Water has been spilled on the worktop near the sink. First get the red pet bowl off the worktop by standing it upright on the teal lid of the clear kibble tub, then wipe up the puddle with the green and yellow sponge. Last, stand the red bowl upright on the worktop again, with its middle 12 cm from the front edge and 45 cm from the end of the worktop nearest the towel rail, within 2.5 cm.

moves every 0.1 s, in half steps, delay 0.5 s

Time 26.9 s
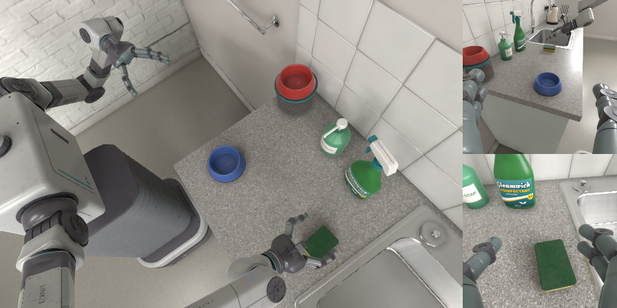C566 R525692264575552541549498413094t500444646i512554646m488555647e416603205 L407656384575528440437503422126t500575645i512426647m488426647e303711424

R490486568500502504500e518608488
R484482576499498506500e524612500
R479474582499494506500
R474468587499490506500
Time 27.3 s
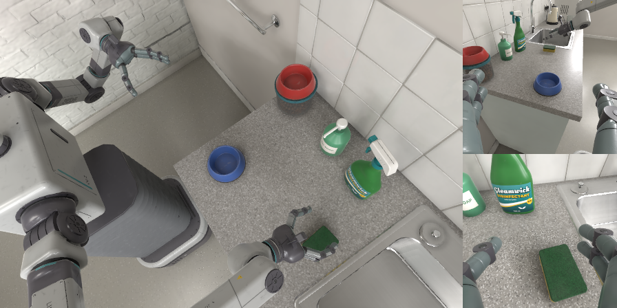C566 R527693270578551536543498410094t500444646i512554646m488555647e416619196 L407655384575528440437503422126t500575645i512426647m488426647e303711423

R467466588499488508500
R465458589498486505500
R460452589498482505500e536582551
R458450584498480504500e535572555
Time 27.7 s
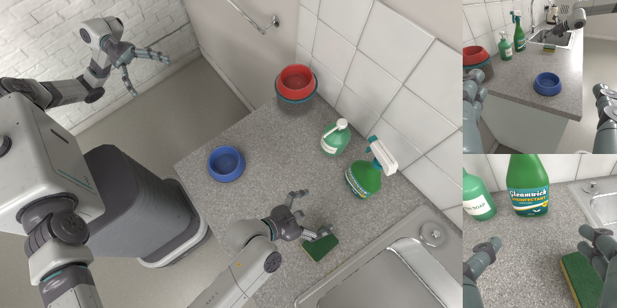C566 R525692283577554535542500409094t500444646i512554646m488555647e419640193 L407656384575528440437503422126t500575645i512426647m488426647e303711423

R456450574498482504500e534560557
R458450565497482503500e530546555
R460454556497482501500e527538553
R464458547497484501500e523528547
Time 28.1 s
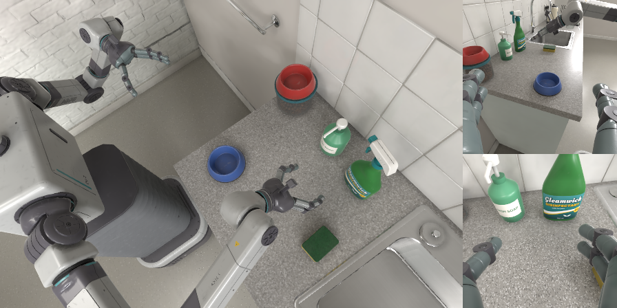C566 R520685301571558541549501413094t500444646i512554646m488555647e426658199 L407656384575528440437503422126t500575645i512426647m488426647e302710423

R468468536498488499500e517522540
R475476526498492499500e513516530
R484482517500494500500e508510521
hold
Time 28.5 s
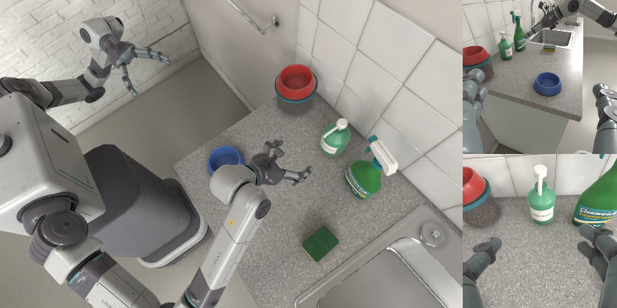C566 R511676317563561549561501420094t500444646i512554646m488555647e432670210 L407656384575528440437503422126t500575645i512426647m488426647e303711424

R497494501
hold
hold
hold
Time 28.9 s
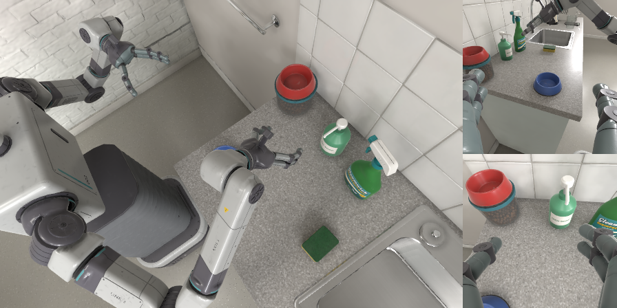C566 R505669325558561553568500426094t500444646i512554646m488555647e436675218 L407656384575528440437503422126t500575645i512426647m488426647e303711423

hold
hold
hold
hold
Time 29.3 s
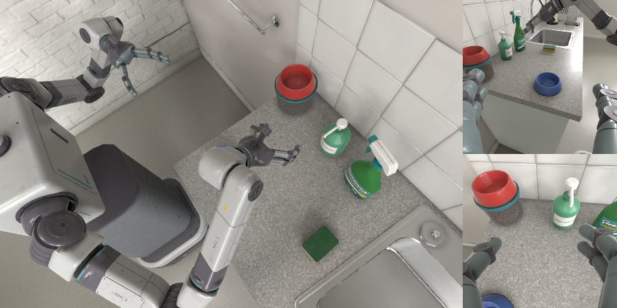C566 R504668326557562554569500427094t500444646i512554646m488555647e436675219 L407656384575528440437503422126t500575645i512426647m488426647e303711423

R499496517t500498500i500503500m500502500
R501496538t500492500i500508500m500508500
R502496560500498500500t500487500i500513500m500513500
R505496572t500485500i500516500m500515500
